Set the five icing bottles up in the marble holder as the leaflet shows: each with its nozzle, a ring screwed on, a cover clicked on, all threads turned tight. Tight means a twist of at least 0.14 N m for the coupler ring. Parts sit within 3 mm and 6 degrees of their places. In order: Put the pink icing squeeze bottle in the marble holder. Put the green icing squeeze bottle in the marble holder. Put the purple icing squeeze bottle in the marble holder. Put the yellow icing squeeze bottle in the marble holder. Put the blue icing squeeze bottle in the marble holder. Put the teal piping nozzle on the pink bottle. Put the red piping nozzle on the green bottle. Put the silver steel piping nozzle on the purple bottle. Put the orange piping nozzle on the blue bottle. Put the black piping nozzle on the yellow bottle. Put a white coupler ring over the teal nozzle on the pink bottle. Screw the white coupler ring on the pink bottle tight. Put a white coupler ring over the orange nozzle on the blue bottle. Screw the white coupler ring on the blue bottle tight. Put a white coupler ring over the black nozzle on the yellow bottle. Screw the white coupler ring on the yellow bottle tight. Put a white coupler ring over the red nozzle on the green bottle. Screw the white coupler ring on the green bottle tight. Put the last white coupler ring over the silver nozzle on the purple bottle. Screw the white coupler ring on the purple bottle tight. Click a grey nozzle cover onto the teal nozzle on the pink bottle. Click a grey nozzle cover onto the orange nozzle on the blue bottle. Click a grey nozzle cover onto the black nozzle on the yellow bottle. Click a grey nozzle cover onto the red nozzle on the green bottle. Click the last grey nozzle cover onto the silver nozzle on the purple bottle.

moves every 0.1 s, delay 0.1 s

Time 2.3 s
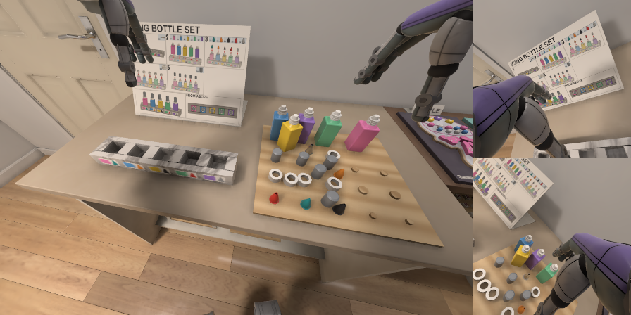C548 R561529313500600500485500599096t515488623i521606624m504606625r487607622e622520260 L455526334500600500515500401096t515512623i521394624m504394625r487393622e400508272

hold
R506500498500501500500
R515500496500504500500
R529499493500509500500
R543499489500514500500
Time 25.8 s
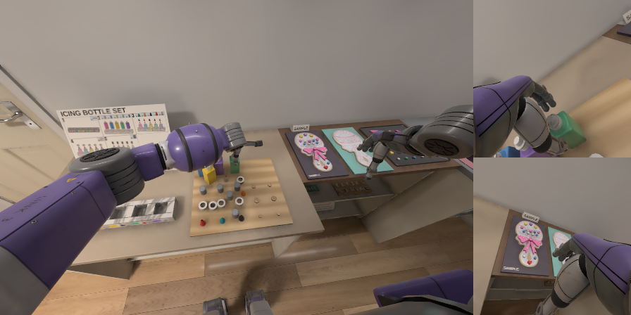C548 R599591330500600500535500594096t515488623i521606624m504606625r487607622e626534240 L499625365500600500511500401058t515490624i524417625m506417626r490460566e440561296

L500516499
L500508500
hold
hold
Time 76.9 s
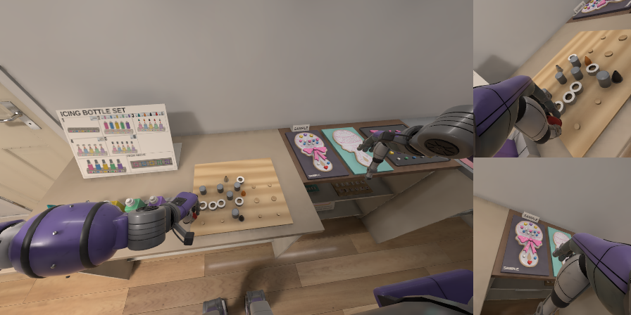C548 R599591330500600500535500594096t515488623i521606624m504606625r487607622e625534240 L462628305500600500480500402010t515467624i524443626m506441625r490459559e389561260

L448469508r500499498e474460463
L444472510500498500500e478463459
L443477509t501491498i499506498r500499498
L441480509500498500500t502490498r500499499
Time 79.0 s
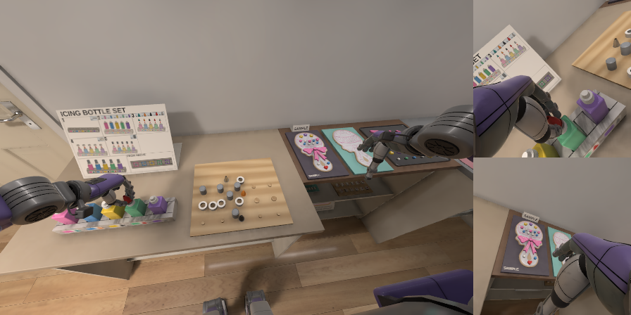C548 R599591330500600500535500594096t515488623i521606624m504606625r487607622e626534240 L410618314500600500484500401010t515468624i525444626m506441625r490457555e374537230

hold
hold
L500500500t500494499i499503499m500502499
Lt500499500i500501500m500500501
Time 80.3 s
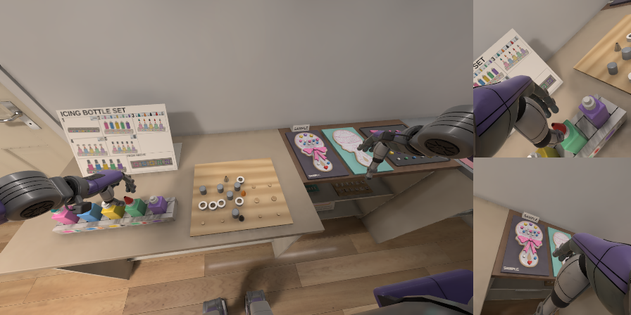C548 R599591330500600500535500594096t515488623i521606624m504606625r487607622e626534240 L413613315500600500485500401031t515477625i524431626m506431625r490458560e374536230

L553492526500496500500r500501504
L556501528500496501500r500501502
L558507528500496500500
L556510527500495500500r500500501e529519558
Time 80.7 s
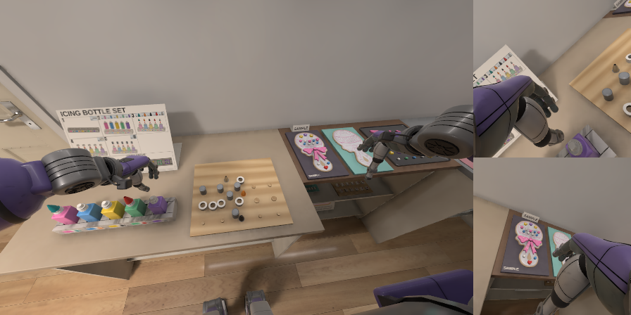C548 R599591330500600500535500594096t515488623i521606624m504606625r487607622e626534240 L433608324500600500490500401031t515476625i524430625m506430625r490460565e378540249

L557511527500495500500e535519557
L557511528501495500500e540519553
L555514526500495500500e543521548
L554515526501496500500e547519542
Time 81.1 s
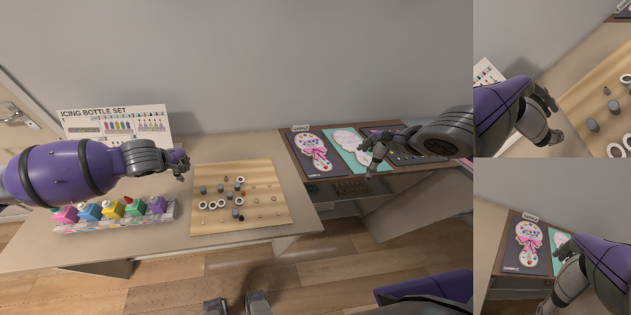C548 R599591330500600500535500594096t515488623i521606624m504606625r487607622e626534240 L457613336500600499497499400031t515476625i524430625m506430625r490460566e392548273

L553519526501496500500
L550524525501496500500
L546531521500496500500
L533533515e540519513
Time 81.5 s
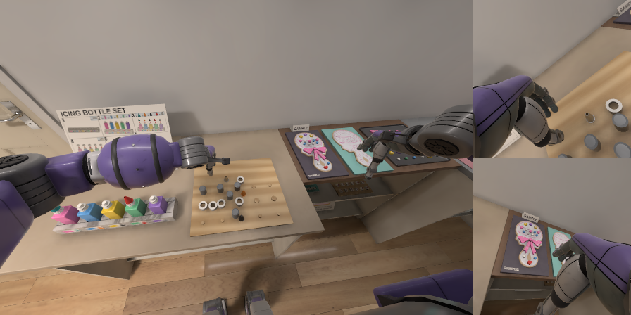C548 R599591330500600500535500594096t515488623i521606624m504606625r487607622e626534240 L479620347500600500504500400031t515476625i524430625m506430625r490460566e413557288

L521532510501498500500
L508523505
L502515501
hold
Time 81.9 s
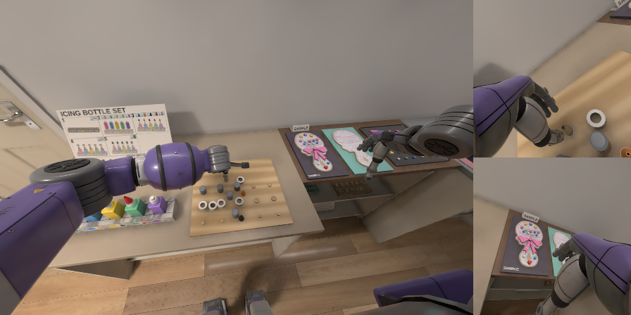C548 R599591330500600500535500594096t515488623i521606624m504606625r487607622e626534240 L489633351500600500507500400031t515476625i524430625m506430625r490460566e426564291

L499502500
hold
hold
L500508500
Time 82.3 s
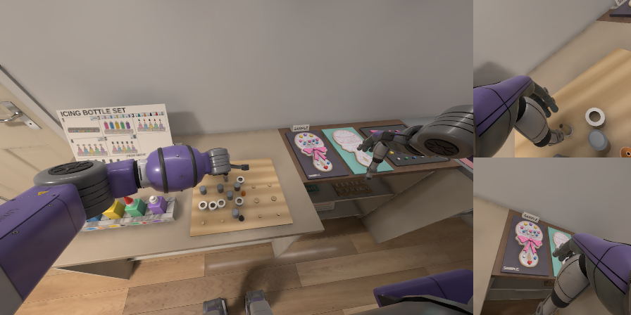C548 R599591330500600500535500594096t515488623i521606624m504606625r487607622e626534240 L489634351500600500507500400031t515476625i524430625m506430625r490460566e427565291

L500516500
L500523500
L500523500
L500519500
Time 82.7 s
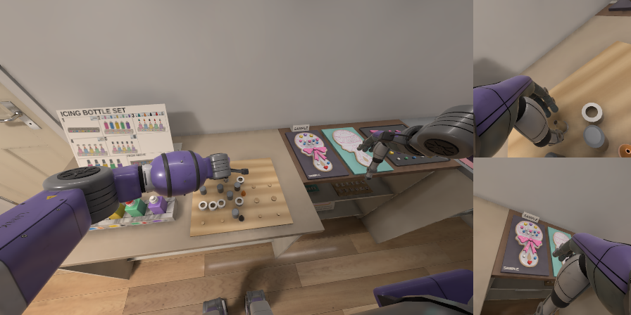C548 R599591330500600500535500594096t515488623i521606624m504606625r487607622e626534240 L489641351500600500507500400031t515476625i524430625m506430625r490460566e428567290

L500513500
L500506500e502500501
hold
hold
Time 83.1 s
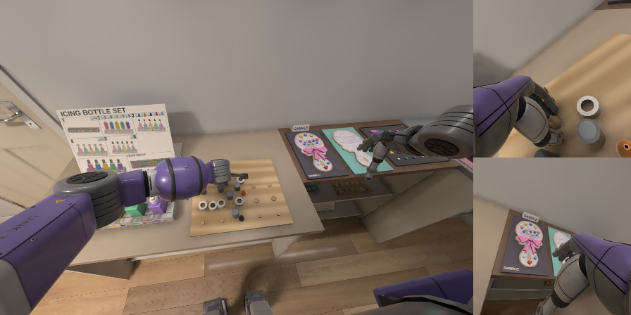C548 R599591330500600500535500594096t515488623i521606624m504606625r487607622e626534240 L489645351500600500507500400031t515476625i524430625m506430625r490460566e430570289

hold
Lt500495500i500502501m500503500
Lt500493500i500504501m500505500
Lt500493499i500505500m500505500
Lt500494500i500507500m500505500
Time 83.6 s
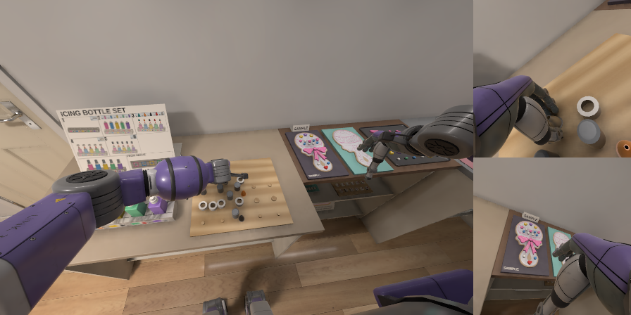C548 R599591330500600500535500594096t515488623i521606624m504606625r487607622e626534240 L489645351500600500507500400023t515471625i524433626m506434625r490460566e430570289

Lt500494500i500507500m500505500
Lt500496500i500506500m500505500
Li500507500m500505500
L500501500t500496499i499503499m500501499
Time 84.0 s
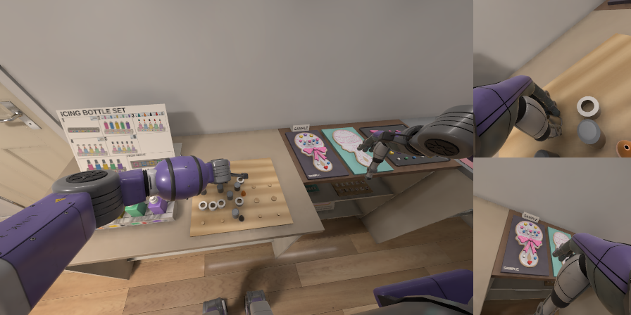C548 R599591330500600500535500594096t515488623i521606624m504606625r487607622e626534240 L489645351500600500507500400013t515467625i524439626m506439626r490460566e430570289

Lt501491497i499504498m500502498r500500498
Lt501486496i498504498m500503498r500500497
L500499500i499505498m500504498
L500490500t501489497i499506498m500505498r500500497
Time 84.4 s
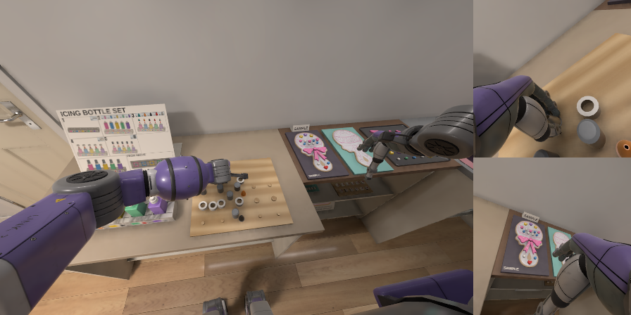C548 R599591330500600500535500594096t515488623i521606624m504606625r487607622e626534240 L489645351500600500507500400011t515465624i524440626m506439625r490460564e430570289

L498479499r500500497
L490465495
L480457489r500500497e468477498
L468458481e458475492
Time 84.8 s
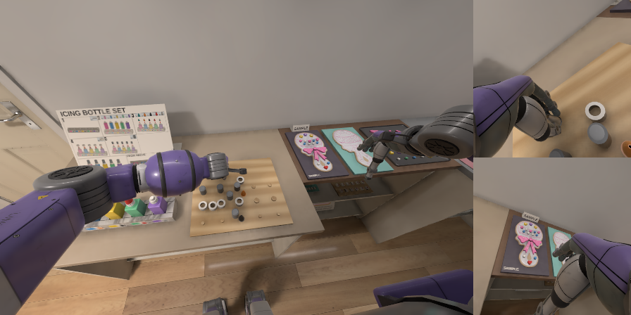C548 R599591330500600500535500594096t515488623i521606624m504606625r487607622e625534240 L486635350500600501507500400011t515465625i524440626m506439625r490460561e426566289

L458463475e451476483
L451471470r500499497e448480474
L449476469e450480468
L447482468499499500500e452481461
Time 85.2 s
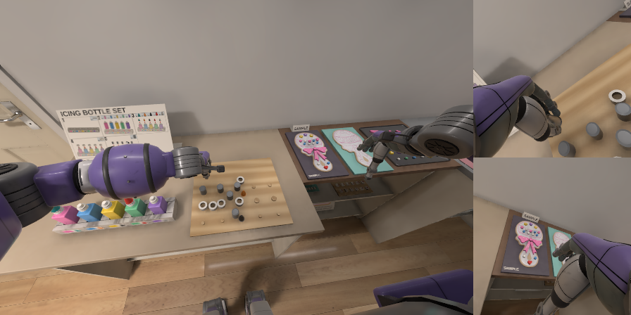C548 R599591330500600500535500594096t515488623i521606624m504606625r487607622e626534240 L469621339500600501507501400011t515465625i524440626m506439625r490459558e407557283

L446484468r500499499e455481456
L446486467e458480450
L446489467e463479447
L450491470
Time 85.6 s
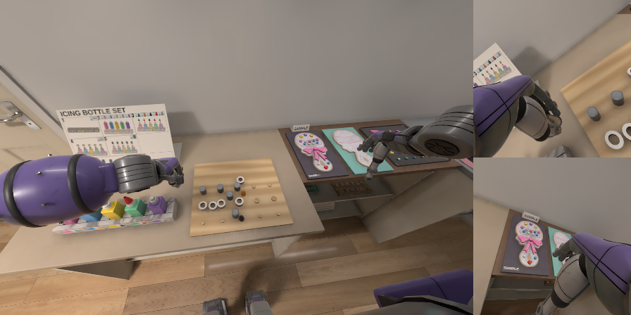C548 R599591330500600500535500594096t515488623i521606624m504606625r487607622e626534240 L447614326500600501508501400011t515465625i524440626m506439625r490458556e387549265

L455496473
L466501479
L480505488
L491505495
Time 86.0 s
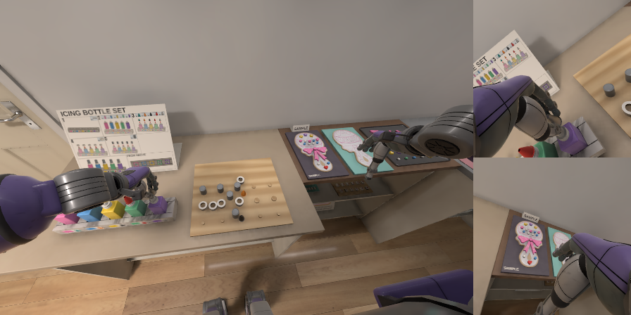C548 R599591330500600500535500594096t515488623i521606624m504606625r487607622e626534240 L431613316500600501507501400011t515465625i524440626m506439625r490458556e377542245

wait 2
L500500500
hold
L501502499
L502505498
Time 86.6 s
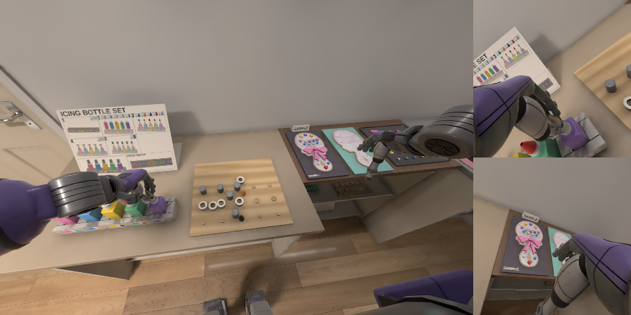C548 R599591330500600500535500594096t515488623i521606624m504606625r487607622e626534240 L429614315500600500508500400011t515465625i524440626m506439625r490458556e377542243

L502508498
L500510499
L500511499
L500509500
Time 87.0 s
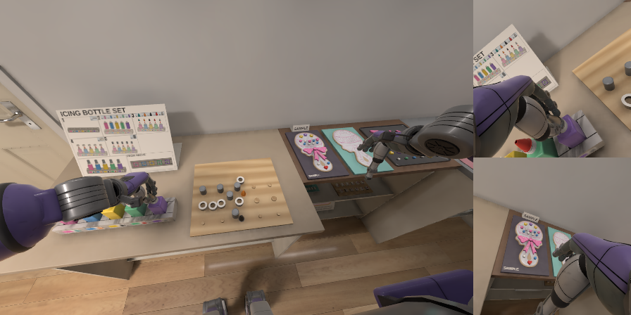C548 R599591330500600500535500594096t515488623i521606624m504606625r487607622e626534240 L429617315500600500508500400011t515465625i524440626m506439625r490458556e377543243

L500505500
Lt502490497r500499500
hold
hold
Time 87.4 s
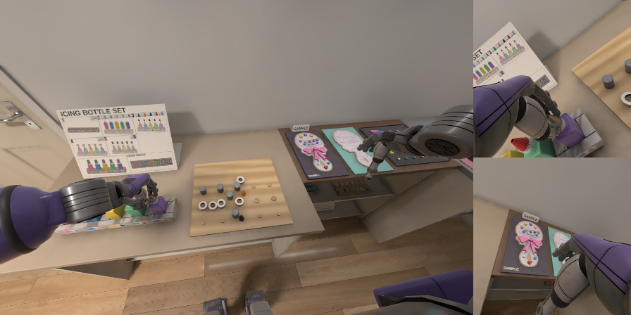C548 R599591330500600500535500594096t515488623i521606624m504606625r487607622e626534240 L429619315500600500508500400011t515465625i524440626m506439625r490457556e377544244

L500500500t501495498i499503499m500503499
Lt499500500i500501500m500500501r500501500
L500499500t500501500i500499500m500499500
Lt500501500i500498500m500498500
Lt500502500i500498500m500497500
L500499500t500503500i500497500m500497500
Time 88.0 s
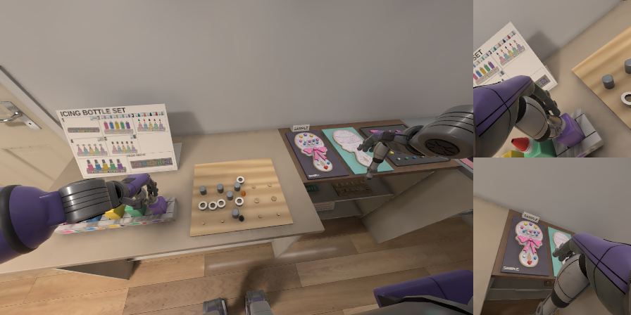C548 R599591330500600500535500594096t515488623i521606624m504606625r487607622e626534240 L429619315500600500508500400014t515467625i525438626m506437625r490458556e377544243

L501491500500501500500t500508500i500493500m500493500r500501504
L504481501500504500500i499494500m500495500r500501505
L517475505500510500500t500505500m500498500r500501505
L533476509500517500500t500501500r500501506e504493519
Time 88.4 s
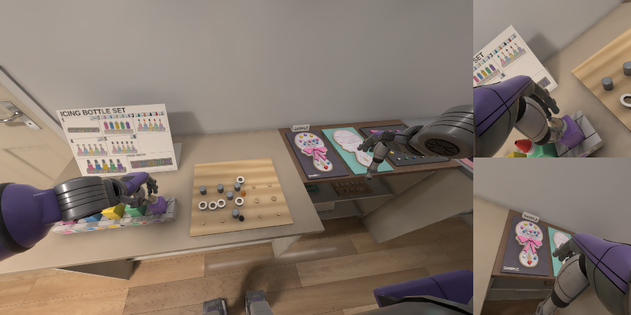C548 R599591330500600500535500594096t515488623i521606624m504606625r487607622e626534240 L430615315500600500505500400027t515474625i524432626m506431625r490459559e377542243

L549486513499525500500r500501505
L558497515499531500500
L561507515500534500500
L561511515501536500500r500500501e524505547
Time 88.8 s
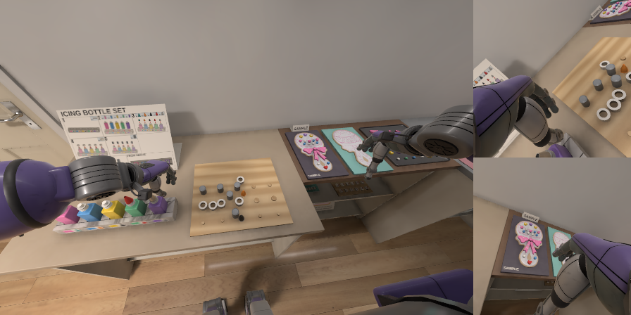C548 R599591330500600500535500594096t515488623i521606624m504606625r487607622e626534240 L448609320500600499473499404028t515475625i524431626m506432625r490460565e381542255

L561515515500538500500
L561516515500538499500
L560517515500537499500
L560519515500537499500
